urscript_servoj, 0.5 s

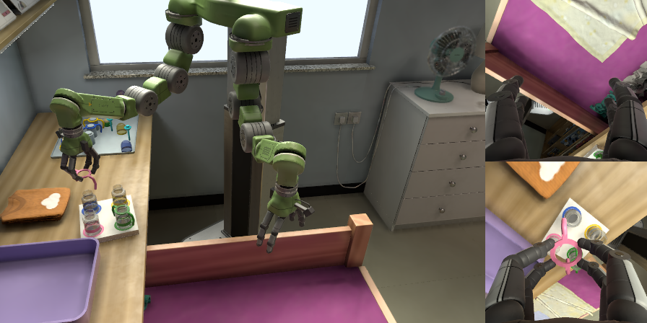R joints -18 34 33 48 113 156 -67, 605 -24 219, -1 -1 -100, -95 -32 1, 33, tips 19 -24 146, 18 25 146, -18 25 146, -18 -25 146. L joints 65 -18 82 50 115 154 -123, 253 569 193, 0 0 -100, 99 13 0, 126, tips 18 74 147, 18 -74 147, -18 -74 147, -18 74 147. Torso joints 723. Base. Camera 889 1141 977, -54 -64 -54, -78 63 3
servoj([-0.3223, 0.5882, 0.5757, 0.8434, 1.9678, 2.7181, -1.1727]) # right
rq_move(189) # right
set_thumb([0.019, -0.024, 0.146]) # right
set_index([0.018, 0.025, 0.146]) # right
set_middle([-0.018, 0.025, 0.146]) # right
set_ring([-0.018, -0.025, 0.146]) # right
servoj([1.1378, -0.3107, 1.4387, 0.8811, 2.0093, 2.6805, -2.1398]) # left
rq_move(0) # left
set_thumb([0.018, 0.074, 0.147]) # left
set_index([0.018, -0.074, 0.147]) # left
set_middle([-0.018, -0.074, 0.147]) # left
set_ring([-0.018, 0.074, 0.147]) # left
set_torso([0.723])
set_base([0.000, 0.000, 0.0000])

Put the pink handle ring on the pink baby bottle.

servoj([-0.4122, 0.9071, 0.0596, 0.8015, 2.3553, 2.2088, -0.6186]) # right
rq_move(219) # right
set_thumb([0.018, -0.017, 0.143]) # right
set_index([0.019, 0.014, 0.143]) # right
set_middle([-0.017, 0.014, 0.143]) # right
set_ring([-0.017, -0.013, 0.143]) # right
servoj([1.1379, -0.3154, 1.4432, 0.8822, 2.0080, 2.6827, -2.1414]) # left
set_base([0.000, 0.000, -0.0002])
